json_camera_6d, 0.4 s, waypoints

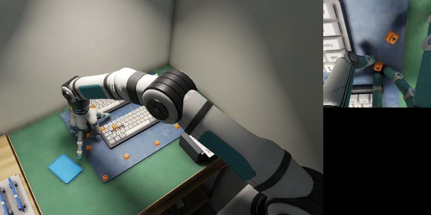R -296 104 1044, -5 65 75, -93 -30 20, 26, tips 0 -21 147, 113 -37 129, 13 17 146, -12 17 146, -109 -35 133. Base. Camera 895, 5 -65 -75
{"arm": {"position": [-0.296, 0.104, 1.044], "rotation": [-0.356, 0.694, -0.626, -0.933, -0.301, 0.198], "gripper": 0.026, "thumb": [0.000, -0.021, 0.147], "index": [0.113, -0.037, 0.129], "middle": [0.013, 0.017, 0.146], "ring": [-0.012, 0.017, 0.146], "little": [-0.109, -0.035, 0.133]}, "base": [0.000, 0.000, 0.000]}

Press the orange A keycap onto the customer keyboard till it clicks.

{"arm": {"position": [-0.296, 0.104, 1.044], "rotation": [-0.356, 0.695, -0.625, -0.933, -0.303, 0.195], "gripper": 0.020, "thumb": [0.000, -0.016, 0.147], "index": [0.113, -0.037, 0.129], "middle": [0.010, 0.013, 0.147], "ring": [-0.010, 0.013, 0.146], "little": [-0.113, -0.036, 0.129]}, "base": [0.000, 0.000, 0.000]}
